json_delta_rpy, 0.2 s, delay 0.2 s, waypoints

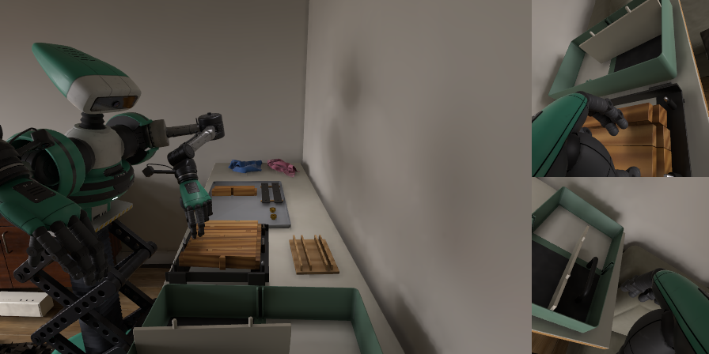R 401 -524 297, -1 0 -100, 100 -2 -1, 96, tips 15 -12 123, 21 106 124, 4 106 125, -13 107 122, -28 104 102. L 417 -99 144, 5 1 -100, -63 78 -2, 47, tips 15 -16 124, 24 -78 125, 6 -77 125, -10 -41 66, -21 -39 60. Base. Camera 767 -884 566, -17 94 -30, 98 18 0

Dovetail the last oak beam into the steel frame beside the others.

{"right": {"position": {"x": -0.1, "y": -0.1, "z": 0.2}, "rotation": {"roll": -0.1, "pitch": -0.2, "yaw": 0.9}, "thumb": {"thumb_x": -0.1, "thumb_y": 0.1, "thumb_z": 0.0}, "index": {"index_x": 0.0, "index_y": -0.1, "index_z": 0.0}, "ring": {"ring_x": 0.0, "ring_y": -0.1, "ring_z": 0.0}}, "left": {"position": {"x": 9.9, "y": 119.3, "z": -1.2}, "rotation": {"roll": 0.4, "pitch": 1.0, "yaw": 30.8}, "thumb": {"thumb_x": 0.1, "thumb_y": 0.2, "thumb_z": 0.0}, "index": {"index_x": 0.0, "index_y": -0.1, "index_z": 0.0}, "middle": {"middle_x": 0.0, "middle_y": -0.1, "middle_z": 0.0}, "little": {"little_x": 0.3, "little_y": 0.0, "little_z": 0.1}}, "base": {"forward": 0.3, "left": 0.3, "turn_left": 0.0}}
